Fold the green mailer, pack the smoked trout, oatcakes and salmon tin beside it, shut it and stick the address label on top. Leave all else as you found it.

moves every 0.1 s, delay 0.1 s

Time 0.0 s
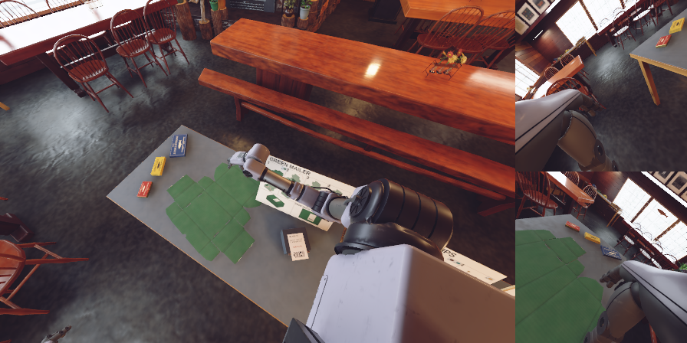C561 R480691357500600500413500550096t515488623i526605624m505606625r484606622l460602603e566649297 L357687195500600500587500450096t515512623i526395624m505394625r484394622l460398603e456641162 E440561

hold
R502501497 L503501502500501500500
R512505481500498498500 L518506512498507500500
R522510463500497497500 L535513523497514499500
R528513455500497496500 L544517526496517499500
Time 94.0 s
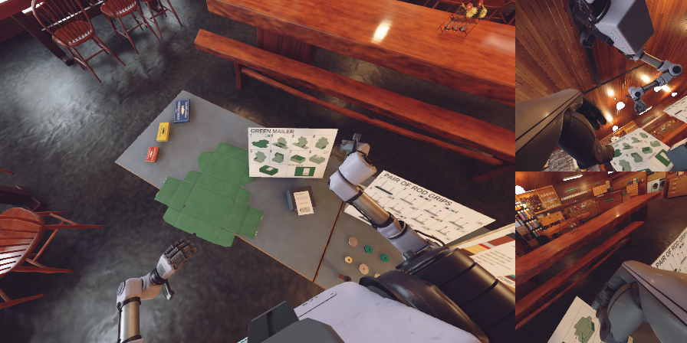C568 R590648339477565572597519514000t521544581i520546624m505543574r489540566l473538559e622633236 L441684240570529565478596481035t515478624i523429625m505428626r487428622l467427610e431640157 E475568

R500492501e496489496 L500491500e502488505
R500497500
hold
hold
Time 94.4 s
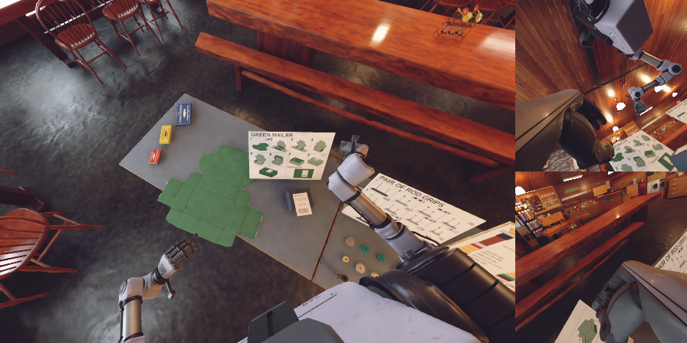C568 R591651339477565572597519514000t521544581i520546624m505543574r489540566l473538559e621634235 L441686240570529565478596481035t515478624i523429625m505428626r487428622l467427610e431641159 E475568

hold
hold
hold
B501501497
B505505488
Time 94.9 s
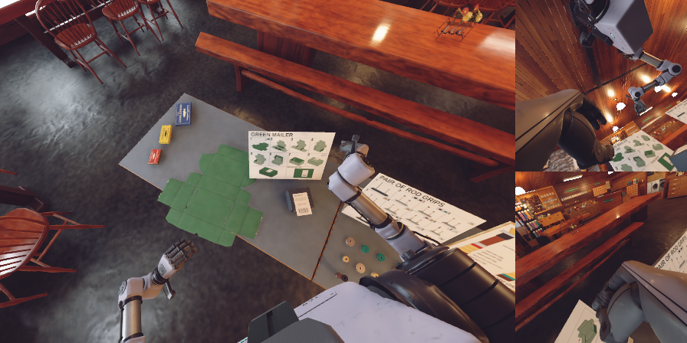C568 R591650339477565572597519514000t521544581i520546624m505543574r489540566l473538559e621634235 L441686240570529565478596481035t515478624i523429625m505428626r487428622l467427610e431641159 E475568

B512510474
B518514461
B523518449
B527522440
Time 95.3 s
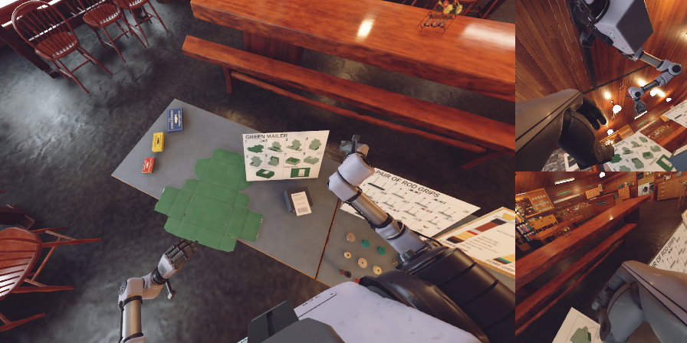C569 R591650339476565572597519514000t521544581i520546624m505543574r489540566l473538559e622633236 L441686240570529565478596481035t515478624i523429625m505428626r487428622l467427610e434641156 E475568

B531525433
B534527427
B534527425
B533526426
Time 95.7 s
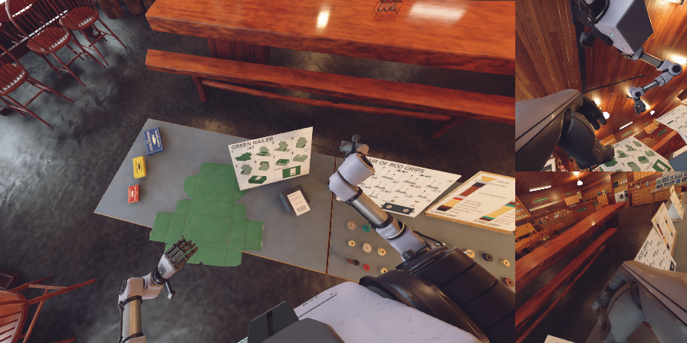C568 R590650339476565572597519515000t521544581i520546624m505543574r489540566l473538559e623633237 L441686240570529565478596481035t515478624i523429625m505428626r487428622l467427610e435641155 E475568

B531525430
B529524435
B526521443
L501500500 B521517454
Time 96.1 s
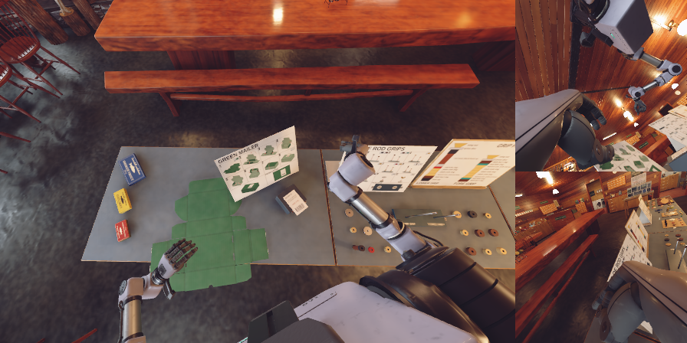C568 R590650339476565572597519515000t521544581i520546624m505543574r489540566l473538559e623633236 L441686240570529565478596481035t515478624i523429625m505428626r487428622l467427610e434641156 E475568

B515513465
B509508478
R501500499 B504503491
B501504492
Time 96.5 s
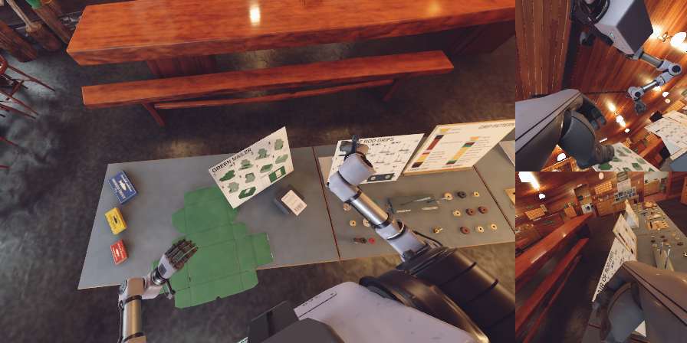C568 R590650339476565572597519514000t521544581i520546624m505543574r489540566l473538559e622633235 L441686240570529565478596481035t515478624i523429625m505428626r487428622l467427610e432641158 E475568

B502510482
B505519468
B507527455
B509532445
